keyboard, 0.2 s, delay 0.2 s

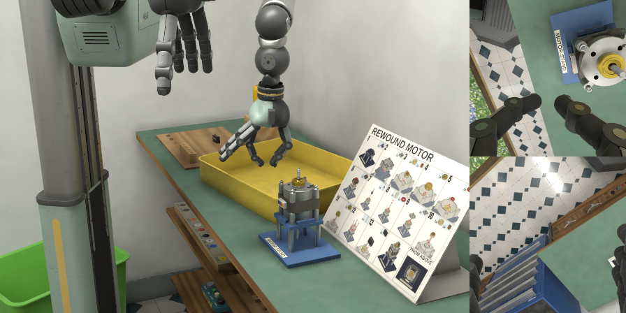R -85 178 903, 0 100 0, 20 0 98, 126, tips 0 -75 145, 23 74 147, 0 74 147, -23 74 147. L 61 482 1378, -6 100 1, 100 6 4, 12, tips 0 16 145, 23 -103 129, 0 -14 147, -23 -103 129. Base. Camera 1528, -1 32 95, 100 3 0

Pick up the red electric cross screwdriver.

L> z15 thumb 0 13 4 index 0 6 5 middle 0 -14 4 ring 0 6 5
